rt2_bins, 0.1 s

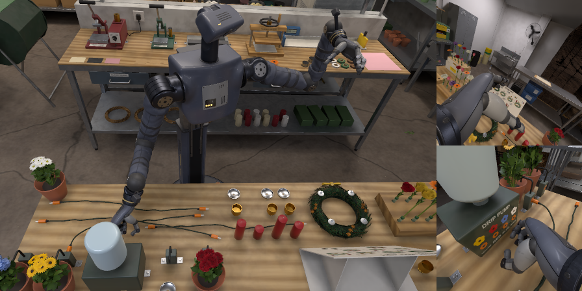R 403 -510 61, 57 7 -82, -3 -99 -11, 16, tips 17 25 106, 17 69 108, 6 44 74, -10 40 66, -21 39 59. L 387 381 606, 48 -78 -40, -88 -44 -20, 96, tips 15 12 123, 21 -106 124, 4 -106 125, -13 -107 122, -28 -104 102. Base. Camera 993 -514 1114, -60 38 -71, 48 88 7

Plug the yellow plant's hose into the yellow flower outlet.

0 134 145 127 126 128 138 213 128 128 128 128 128 128 128 128 128 128 128 128 128 128 128 128 128 128 128 128 128 0 128 128 128 128 128 128 128 128 128 128 128 128 128 128 128 128 128 128
